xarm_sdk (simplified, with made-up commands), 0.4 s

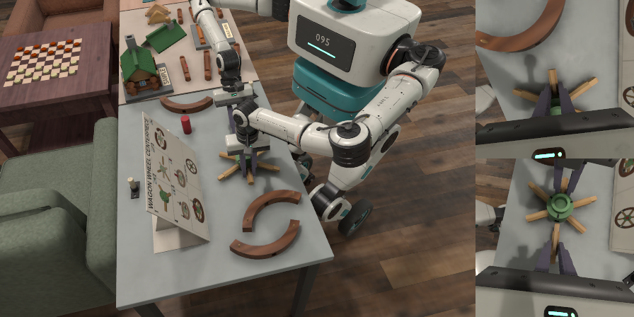R 344 -152 38, 17 33 -93, 89 -45 0, 18. L 418 -13 14, 1 1 -100, 86 -51 0, 19. Base. Camera 852 521 910, -38 -52 -77, -77 64 -5
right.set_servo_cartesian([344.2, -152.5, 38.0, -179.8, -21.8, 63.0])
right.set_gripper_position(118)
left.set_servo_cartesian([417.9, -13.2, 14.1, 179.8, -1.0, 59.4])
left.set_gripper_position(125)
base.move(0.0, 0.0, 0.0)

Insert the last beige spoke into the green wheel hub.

right.set_servo_cartesian([344.8, -149.7, 26.0, -179.8, -22.0, 62.9])
right.set_gripper_position(2)
left.set_servo_cartesian([415.0, -11.8, 15.1, 180.3, -0.1, 63.4])
left.set_gripper_position(3)
base.move(0.0, 0.1, 0.0)
